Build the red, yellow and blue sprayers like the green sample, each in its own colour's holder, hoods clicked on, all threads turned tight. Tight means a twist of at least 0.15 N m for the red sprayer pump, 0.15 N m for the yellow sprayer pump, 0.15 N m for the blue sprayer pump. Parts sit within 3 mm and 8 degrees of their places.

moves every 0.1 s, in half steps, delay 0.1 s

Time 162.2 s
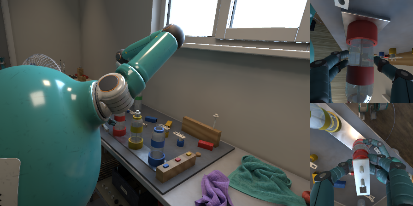C518 R460576479496600498402497521026t500476645i512521646m488518646e515490436 L458602481565553446564500577050t500533645i512468646m488465647e354564478

hold
hold
R500500498 Lt500493498i500505499m500506499
R500498498 L502498500t500498500i500502500m500502500
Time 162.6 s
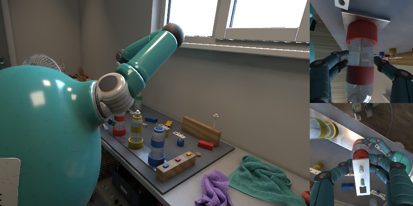C518 R460576479496600497405497531026t500476645i512521646m488518646e515490436 L458602481565553446564500577051t500533645i512468646m488465647e354564478

L497494504t500501500i500499500m500499500
R498498500500494500500 L491490509t500502500i500498500m500498500
R498500502500464498500 L480482517t500503500i500497500m500497500
R498500502500430498500 L471478524t500505500i500496500m500497500
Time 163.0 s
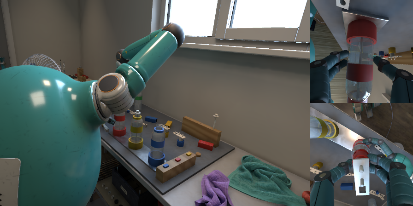C518 R460575479496600497403497525026t500476645i512521646m488518646e515490436 L457601482565553446564500577054t500535645i512466647m488462647e353563478

R498500500498414500500e502514512 L465476527t500512500i500489500m500490500
R498500500498412500500 L469476524m500493500
R498502500498412500500 L476480519i500492500
R498502500500416500500 L485488512
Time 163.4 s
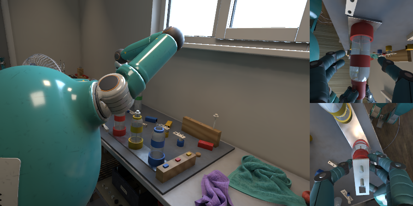C518 R459575479499600495407498463026t500476645i512521646m488518646e516493438 L450595487566553446563500577073t500546645i512456647m488455647e349560479

R500502500500448500500 L493496507
hold
hold
R500500500500500500500
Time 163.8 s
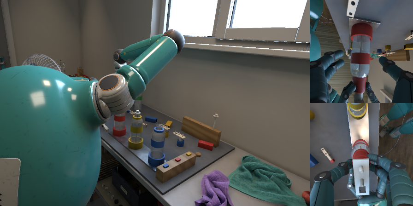C518 R459575479501600495423497436026t500476645i512521646m488518646e516495440 L449594489565553446563500577076t500547645i512454647m488455647e348559479

hold
Rt500527489i500475489m500480492
Rt500510497i500491497m500493498
Rt500499500i500501500m500501500
Rt500498500i500502500m500502500
Rt500497500i500503500m500503500
Rt500497500i500504500m500504500
Rt500493500i500508500m500511500
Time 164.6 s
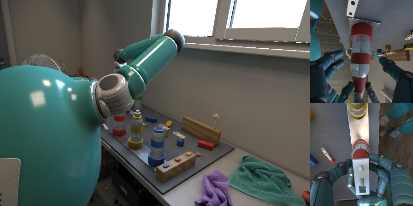C518 R459575479501600495423497436032t500473645i512524647m488521646e516495440 L449594489565553446563500577076t500547645i512454647m488455647e348559479

Rt500495500i500506500
Rt500498500m500506500
Rm500502500
hold
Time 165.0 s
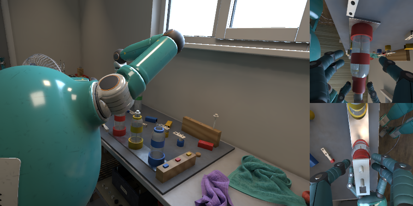C518 R459575479501600495423497436044t500468645i512530647m488530646e516495440 L449594489565553446563500577076t500547645i512454647m488455647e348559479

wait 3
R500496500
R500484500
R500468500
R500448498
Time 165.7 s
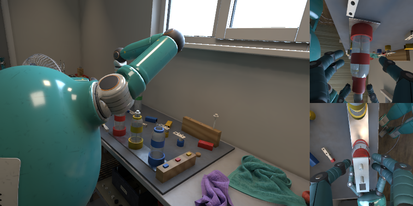C518 R459573479501600495423497436044t500468645i512530647m488530646e516495440 L449594489565553446563500577076t500547645i512454647m488455647e348559479

R500436498e496476482
R500444500e494478483
R500460500t500504500i500496500m500496500
R508476501500502500500t500508500i500493500m500493500
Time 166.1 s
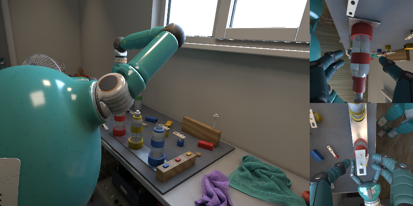C518 R459561479501600495423498436044t500468645i512530647m488530646e516490436 L449594489565553446563500577076t500547645i512454647m488455647e348559479

R522482499500508500500t500509498i500493499m500493499
R552484495500518500500t500502500i500497500m500498500
R580484496500528500500t500504500i500495500m500496500
R602492493502536500500t500502501
